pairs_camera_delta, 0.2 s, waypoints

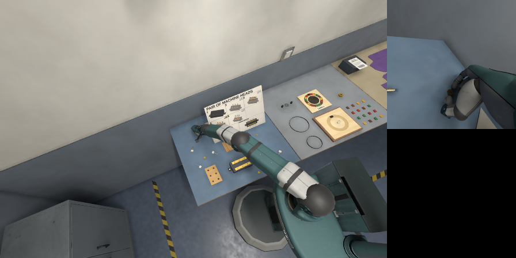R 27 43 1368, 12 49 86, -62 -64 45, 13, tips 17 27 107, 17 67 108, 7 43 74. Base. Camera 1205, -13 -48 -87

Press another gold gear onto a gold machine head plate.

position x=+0 y=+0 z=+0 grip=-7 thumb thumb_x=+1 thumb_y=+5 thumb_z=+0 index index_x=+1 index_y=-5 index_z=+0 middle middle_x=+0 middle_y=+0 middle_z=-1 | base forward=+0 left=+0 turn_left=+0.0
